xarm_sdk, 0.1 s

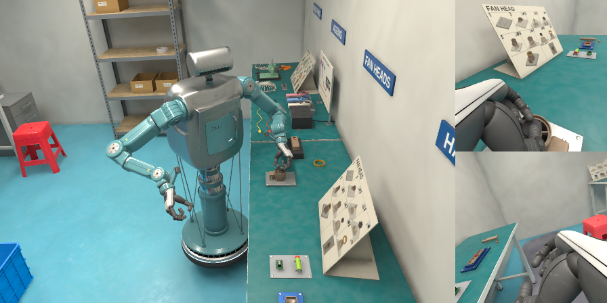R 459 -463 148, 78 38 -50, 44 -90 0, 17, tips 17 24 106, 17 69 107, 7 44 74. L 432 119 68, 4 -59 -81, -100 -6 0, 2, tips 18 -34 106, 18 -58 108, 6 -43 74. Base. Camera 1394 -1030 1045, -66 56 -50, 67 74 -7
right.set_servo_cartesian([458.7, -462.8, 147.7, -179.7, -60.0, 25.9])
right.set_gripper_position(150)
right.move_thumb(17.1, 24.4, 106.1)
right.move_index(17.2, 69.0, 107.2)
right.move_middle(6.6, 43.7, 74.0)
left.set_servo_cartesian([431.6, 118.7, 67.6, -179.7, -36.2, -86.5])
left.set_gripper_position(14)
left.move_thumb(17.6, -33.9, 106.3)
left.move_index(18.4, -57.6, 107.9)
left.move_middle(6.3, -43.3, 74.0)
base.move(0.0, 0.0, 0.0)

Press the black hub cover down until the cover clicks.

right.move_thumb(17.0, 24.4, 106.1)
right.move_index(17.2, 69.2, 107.3)
right.move_middle(6.7, 43.7, 74.1)
left.set_servo_cartesian([430.8, 119.4, 60.4, -179.8, -36.3, -86.5])
left.set_gripper_position(0)
left.move_thumb(17.6, -35.7, 105.9)
left.move_index(18.3, -56.0, 107.3)
left.move_middle(6.3, -43.7, 74.1)
